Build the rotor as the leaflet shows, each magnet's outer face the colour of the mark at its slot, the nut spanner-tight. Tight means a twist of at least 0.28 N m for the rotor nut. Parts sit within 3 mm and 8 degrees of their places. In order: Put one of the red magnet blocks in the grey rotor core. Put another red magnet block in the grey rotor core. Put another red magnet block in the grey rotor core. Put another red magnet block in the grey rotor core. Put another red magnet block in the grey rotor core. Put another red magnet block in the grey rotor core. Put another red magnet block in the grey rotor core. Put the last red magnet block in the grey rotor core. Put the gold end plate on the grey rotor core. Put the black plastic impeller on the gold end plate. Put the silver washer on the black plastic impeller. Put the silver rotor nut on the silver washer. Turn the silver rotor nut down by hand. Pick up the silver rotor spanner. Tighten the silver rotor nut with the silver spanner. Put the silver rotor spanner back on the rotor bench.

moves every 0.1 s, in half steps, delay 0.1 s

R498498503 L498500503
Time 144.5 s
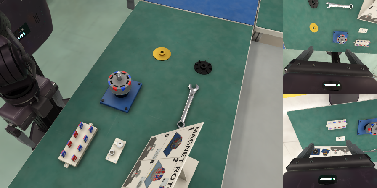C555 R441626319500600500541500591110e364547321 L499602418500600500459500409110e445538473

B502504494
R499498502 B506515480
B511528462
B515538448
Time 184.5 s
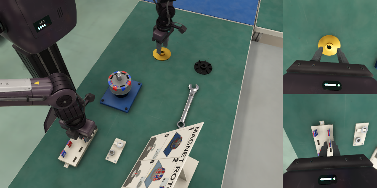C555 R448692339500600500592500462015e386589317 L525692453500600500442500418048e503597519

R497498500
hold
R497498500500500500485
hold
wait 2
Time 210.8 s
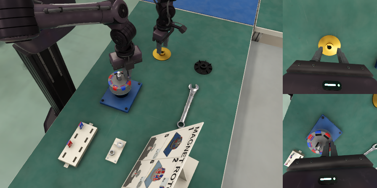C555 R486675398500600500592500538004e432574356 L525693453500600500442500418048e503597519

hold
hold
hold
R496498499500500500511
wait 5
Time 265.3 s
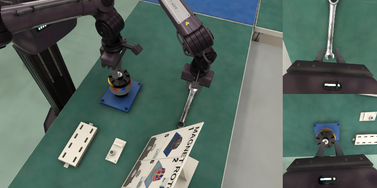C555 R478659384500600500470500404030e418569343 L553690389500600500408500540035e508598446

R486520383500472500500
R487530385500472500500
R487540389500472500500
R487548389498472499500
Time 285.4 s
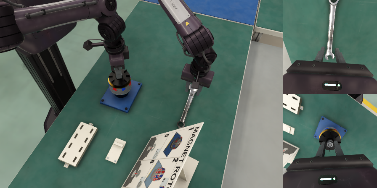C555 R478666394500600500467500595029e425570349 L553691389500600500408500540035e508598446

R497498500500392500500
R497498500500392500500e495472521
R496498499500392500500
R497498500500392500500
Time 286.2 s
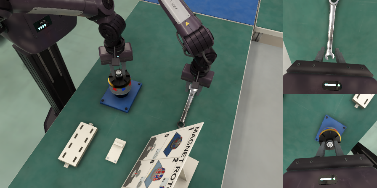C555 R478667394500600500408500461029e422558358 L553691389500600500408500540035e508598446

R498498499500392500500
R497498500500392500500
R497498500501392498500e494480533
R497498500501392498500
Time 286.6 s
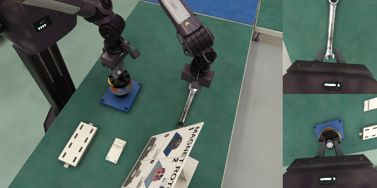C555 R478666394500600500467499406029e420552366 L553691389500600500408500540035e508598446

R496498499500394500500e498488523
R496498499500394500500e499496514
R498500499500392500500e502500504
R498500499500392500500e504504498
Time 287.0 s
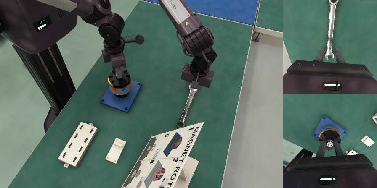C555 R478666394500600500546500411029e419550370 L553691389500600500408500540035e508598446

R498498499500392500500e504504498
R497498500500392500500e504504498
R497498500500392500500e504504495
R497500500502392501500
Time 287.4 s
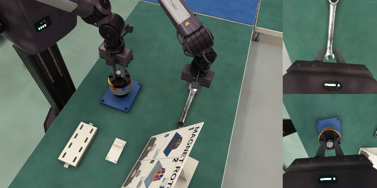C555 R479666394500600500597500474029e419550369 L553691389500600500408500540035e508598446

R497500500502392501500e502500504
R496498499501400498500e504506491
R496498499501438498500
hold
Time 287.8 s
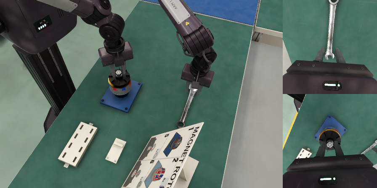C555 R478666394500600501588500547029e419550369 L553691389500600500408500540035e508598446

hold
R497498500500500500500
hold
R497498500500500500486
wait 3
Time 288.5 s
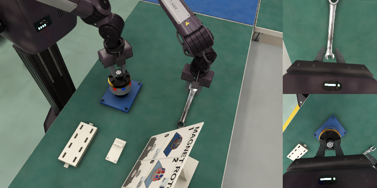C555 R478666394500600501586500550029e419550370 L553691389500600500408500540035e508598446

hold
hold
hold
hold
R496500499500532500500
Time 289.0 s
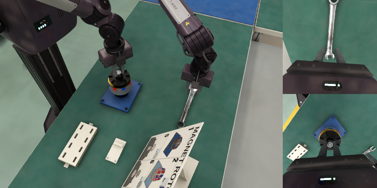C555 R478666394500600501586500550018e419550369 L553691389500600500408500540035e508598446

R496500499500566500500
R497500500500588500500
R497500500500602500500
R497500500500608500500
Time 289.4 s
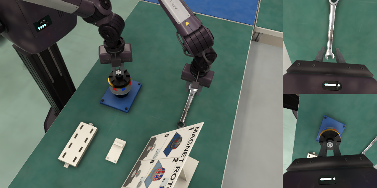C555 R478666394500600500599500490018e420554363 L553691389500600500408500540035e508598446

R496500499500608500500
R496500499500608500500
R496500499500608500500
R496500499500608500500
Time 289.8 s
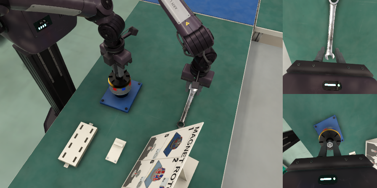C555 R478666394500600500560500420018e422560356 L553691389500600500408500540035e508598446

R497500500500608500500
R497500500500608500500e510528483
R497500500500608500500
R496500499500608500500
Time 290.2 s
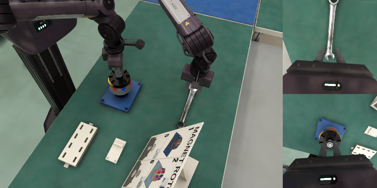C555 R478667394500600500481500402018e424566352 L553691389500600500408500540035e508598446

R496500499500608500500
R496500499500608500500e509528487
R496500499500608500500
R496500499500608500500e507522490
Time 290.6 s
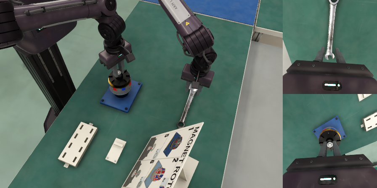C555 R478667394500600500415500447018e425572348 L553691389500600500408500540035e508598446

R496500499500608500500e504508498
R497500500500606500500e504508498
R497500500500608500500e502502501
R496500499500608500500e503506500
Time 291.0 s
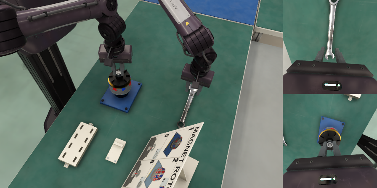C555 R478667394500600500403500526018e426573347 L553691389500600500408500540035e508598446

R496500499500608500500e502500501
R496500499500608500500e500500500
R496500499500608500500e500500503
R496500499500608500500e503506500
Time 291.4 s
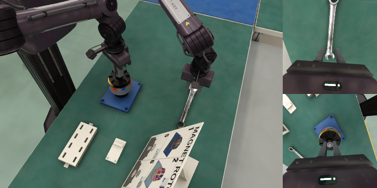C555 R478667394500600500454500589018e426573347 L553691389500600500408500540035e508598446

R497500500500600500500
R497500500500562500500
R496500499500522500500
hold
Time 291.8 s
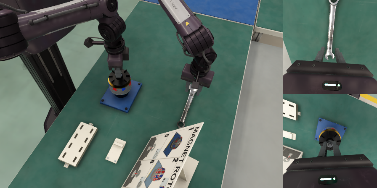C555 R478667394500600500500500600018e426576346 L553691389500600500408500540035e508598446

hold
R496500499500500500511
hold
hold
hold
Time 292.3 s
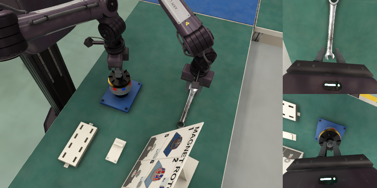C555 R478667394500600500501500600029e426576346 L553691389500600500408500540035e508598446

hold
hold
R500498500500468500500
R497498500500432500500e497482510
R497498500500410500500
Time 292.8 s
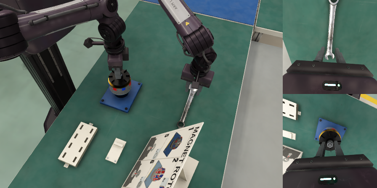C555 R478667394499600500484500599029e426574347 L553691389500600500408500540035e508598446

R497498500500400500500
R497498500501394498500e495474516
R497498500501392498500
R496498499500392500500
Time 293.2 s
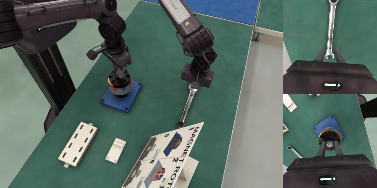C555 R478667394500600500420500560029e424568350 L553691389500600500408500540035e508598446

R496500499500392500500e496474522
R497500500500392500500
R498498499500392500500
R498498499500392500500e494474525
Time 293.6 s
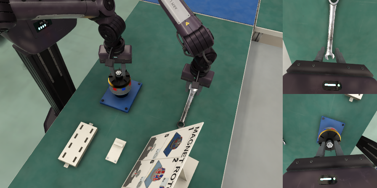C555 R478667394499600500402499481029e423562355 L553691389500600500408500540035e508598446

R497498500501392498500
R496498502501392498500
R497498500500392500500e493476530
R497498498500392500500
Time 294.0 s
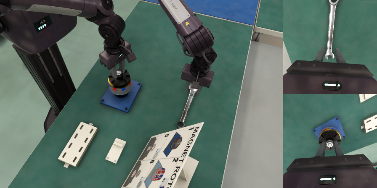C555 R478667394500600500447500415029e421556361 L553691389500600500408500540035e508598446

R497498500501394498500
R497500500501394498500e495480534
R496500499500392500500
R496498499500392500500e499492519
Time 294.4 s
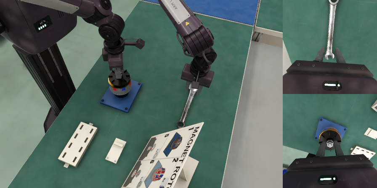C555 R478667394500600500526500404029e419551369 L553691389500600500408500540035e508598446

R497498500500392500500e503502500
R498498499500392500500
R498498499500394500500e503502502
R497500500500394500500e505506494
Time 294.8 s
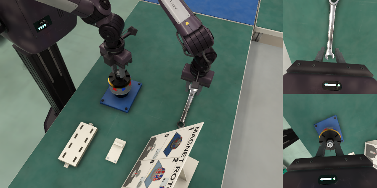C555 R478667394500600499589500454029e419550370 L553691389500600500408500540035e508598446

R497500500501392498500e504504495
R496498499500392500500e503502500
R496498499500400500500e505506494
R497498500500438500500
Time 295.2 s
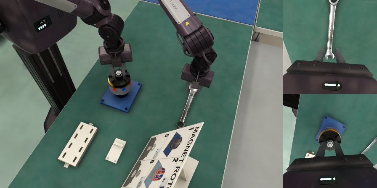C555 R478667394500600500594500533029e419550369 L553691389500600500408500540035e508598446

R498500499500478500500
hold
hold
R496498499500502500486
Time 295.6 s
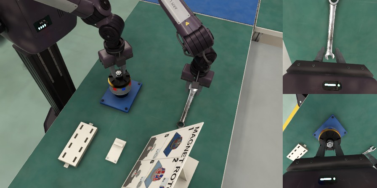C555 R479667394500600500587500550029e419550369 L553691389500600500408500540035e508598446

hold
R497498500500500500500
hold
hold
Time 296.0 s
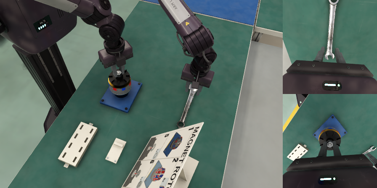C555 R479667394500600500587500550018e419550369 L553691389500600500408500540035e508598446

hold
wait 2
R496498499500532500500
R496498499500566500500
R497498500500588500500
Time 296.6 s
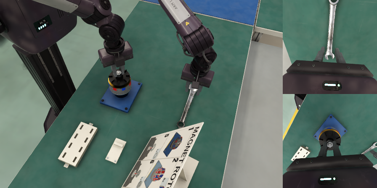C555 R478667394500600500596500527018e420552367 L553691389500600500408500540035e508598446

R497498500500602500500
R497498500500606500500
R497498500500608500500
R497498500500608500500
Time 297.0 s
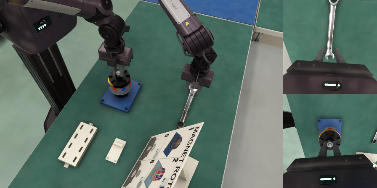C555 R478667394500600500587500450018e422557359 L553691389500600500408500540035e508598446

R497498500500608500500
R497498500500608500500
R497498500501608498500
R497498500500606500500e507526480
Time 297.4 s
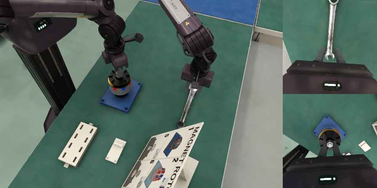C555 R478667394500600500522500402018e423564353 L553691389500600500408500540035e508598446

R497498500500608500500
R498498499500608500500
R498498499500608500500
R498498499498608499500e508526486
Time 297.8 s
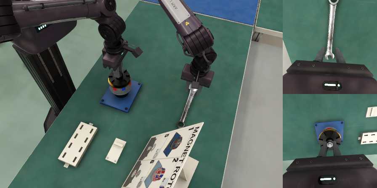C555 R478667394500600500443500418018e425570349 L553691389500600500408500540035e508598446

R498498499498608499500
R498498499500608500500e506520492
R497498498500608500500e503504500
R497498498500608500500e502502501
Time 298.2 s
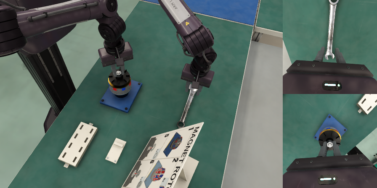C555 R478667394500600500401500486018e426574347 L553691389500600500408500540035e508598446

R497498498500608500500e500500503
R497498498500608500500e502502501
R496498499500608500500e502498504
R496498499500608500500e503502502
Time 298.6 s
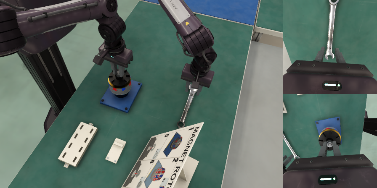C555 R478667394500600500422500563018e426573347 L553691389500600500408500540035e508598446

R496498499500608500500e504500505
R496498499500608500500
R496498499500600500500e505518494
R496498499500562500500
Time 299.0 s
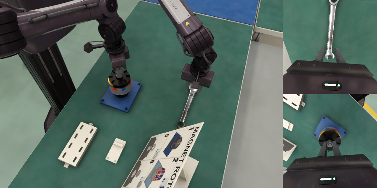C555 R479667394500600500491500600018e426575346 L553691389500600500408500540035e508598446

hold
hold
R496498499500500500500
R496498499500500500511
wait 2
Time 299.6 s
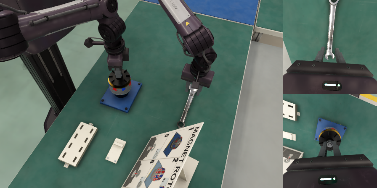C555 R479667394500600500501500600018e426576346 L553691389500600500408500540035e508598446

hold
hold
hold
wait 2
R497500500500466500500
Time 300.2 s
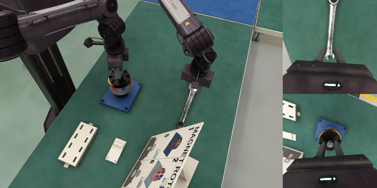C555 R478667394500600500500500600029e426576346 L553691389500600500408500540035e508598446

R497500500500430500500
R497498500500408500500e498478513
R497498500500396500500
R497498500500388500500
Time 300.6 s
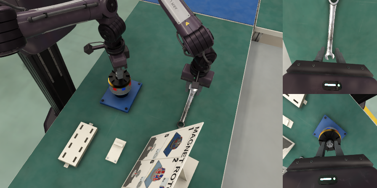C555 R478667394500600500448500585029e425571348 L553691389500600500408500540035e508598446

R496500499500386500500e496472519
R496498499500388500500
R497498500500388500500
R497498500500388500500e492472524
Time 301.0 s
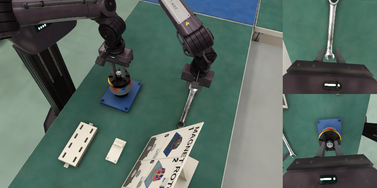C555 R478667394499600500401499516029e424565352 L553691389500600500408500540035e508598446

R498498499501388498500
R497498500501386498500
R496498499500386500500e494472528
R496500499500388500500
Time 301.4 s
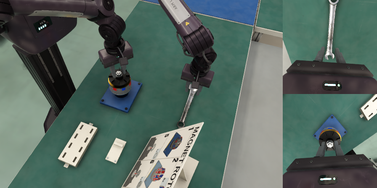C555 R478667394500600500424500435029e422559358 L553691389500600500408500540035e508598446

R497498500501388498500
R497498500500386500500e493476534
R498498499500388500500
R497500500500388500500
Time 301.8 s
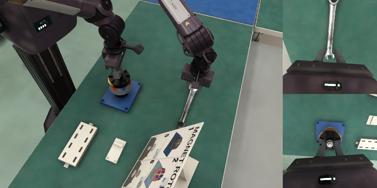C555 R478667394500600499500499400029e420553366 L553691389500600500408500540035e508598446

R496500499501388498500
R496498499501388498500e499492514
R498498499500394500500e504502501
R498500499500434500500
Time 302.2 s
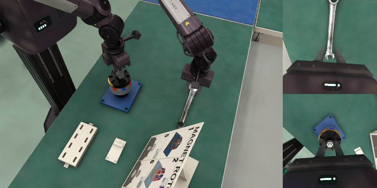C555 R478667394500600500575500434029e419551369 L553690389500600500408500540035e508598446

R497500500500478500500
hold
hold
R496498499500500500486
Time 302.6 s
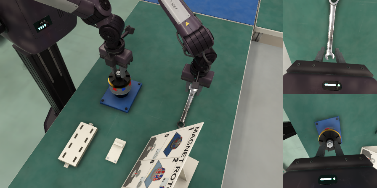C555 R478667394500600500586500450029e420551369 L553691389500600500408500540035e508598446

hold
hold
hold
R497498500
